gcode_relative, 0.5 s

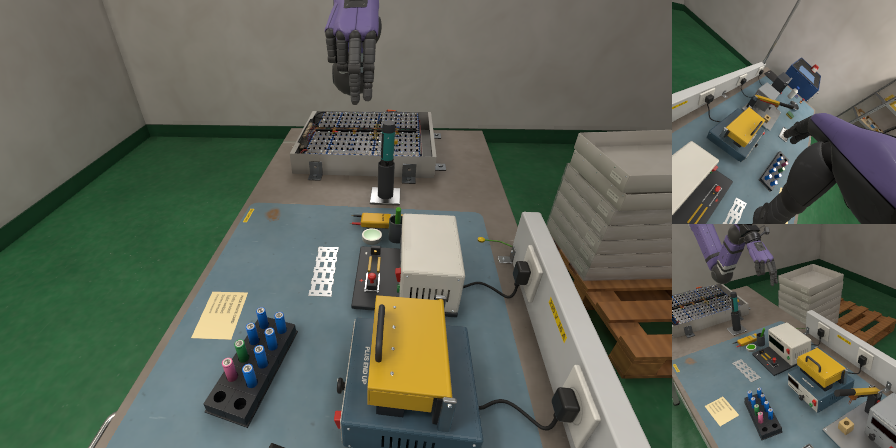R 486 80 457, 0 0 -100, 100 0 0, 93, tips 15 -10 122, 24 103 119, 6 105 123, -9 32 79, -18 32 71. Base. Camera 1115 140 643, -79 -15 -59, -15 99 -5

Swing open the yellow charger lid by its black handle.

M100 (base) 0.0 -6.7 -0.1
